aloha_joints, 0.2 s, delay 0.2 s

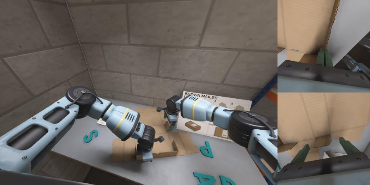R joints 84 19 -101 61 86 -71 -59, 548 -156 72, 1 0 -100, 97 22 1, 100. L joints 94 6 -122 102 78 -60 22, 319 -1 57, 1 0 -100, -98 -21 -1, 3. Torso joints 519. Base. Camera 94 11 660, 81 9 -58, 11 -99 0
[1.634, 0.111, -2.122, 1.785, 1.365, -1.040, 0.392, 0.02, 1.466, 0.336, -1.760, 1.063, 1.501, -1.232, -1.037, 0.91, 0.519, 0.000, 0.000, 0.000]

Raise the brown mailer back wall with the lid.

[1.612, 0.104, -2.133, 1.758, 1.358, -1.027, 0.387, 0.00, 1.431, 0.349, -1.762, 1.074, 1.477, -1.195, -1.021, 0.91, 0.518, 0.000, 0.000, 0.000]
